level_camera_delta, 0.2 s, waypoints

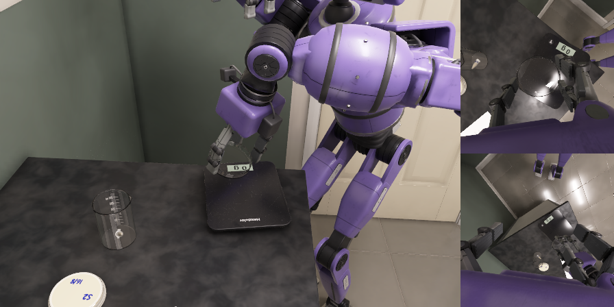R 13 249 898, 0 100 0, 65 0 -76, 128. L 0 470 673, -25 94 24, 70 0 72, 82. Camera 1568, 0 57 82, 100 0 0

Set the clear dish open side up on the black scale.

R500500500500500500501 L523545508477500477496
